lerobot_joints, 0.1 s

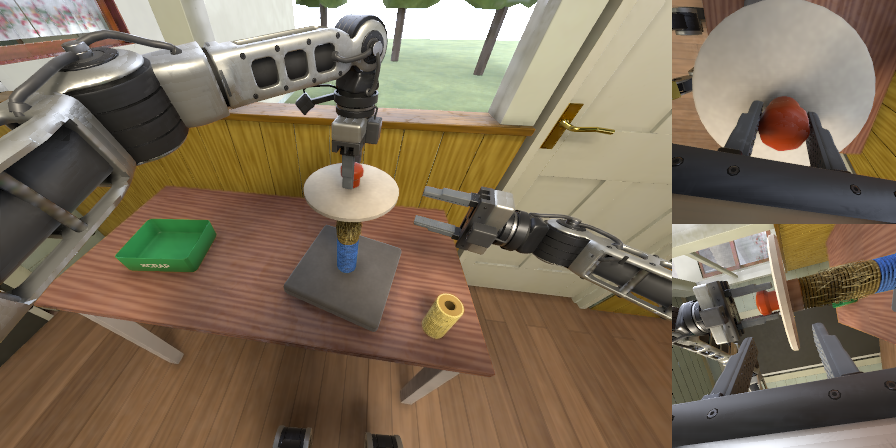R joints 38 67 -56 107 -9 34 -16, 455 -144 327, 36 93 0, 0 0 -100, 60. L joints 100 5 -89 61 -82 96 133, 518 -3 353, 0 0 -100, 97 -24 0, 45. Torso joints 425. Base. Head 3 44. Camera 122 5 601, 71 4 -70, 6 -100 0
{"right_j1.pos": 37.6, "right_j2.pos": 66.8, "right_j3.pos": -55.7, "right_j4.pos": 107.0, "right_j5.pos": -9.0, "right_j6.pos": 33.9, "right_j7.pos": -15.8, "right_grip.pos": 54, "left_j1.pos": 99.6, "left_j2.pos": 4.5, "left_j3.pos": -89.1, "left_j4.pos": 60.7, "left_j5.pos": -82.5, "left_j6.pos": 96.1, "left_j7.pos": 132.6, "left_grip.pos": 41, "t1.pos": 424.6, "forward.pos": 0.0, "left.pos": 0.0, "turn_left.pos": 0.0, "pan.pos": 3.5, "tilt.pos": 44.4}

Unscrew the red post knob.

{"right_j1.pos": 37.7, "right_j2.pos": 66.8, "right_j3.pos": -55.7, "right_j4.pos": 106.9, "right_j5.pos": -9.0, "right_j6.pos": 33.9, "right_j7.pos": -15.8, "right_grip.pos": 54, "left_j1.pos": 100.0, "left_j2.pos": 4.5, "left_j3.pos": -89.8, "left_j4.pos": 60.7, "left_j5.pos": -81.9, "left_j6.pos": 95.7, "left_j7.pos": 153.0, "left_grip.pos": 32, "t1.pos": 424.6, "forward.pos": 0.0, "left.pos": 0.0, "turn_left.pos": 0.0, "pan.pos": 3.6, "tilt.pos": 44.3}
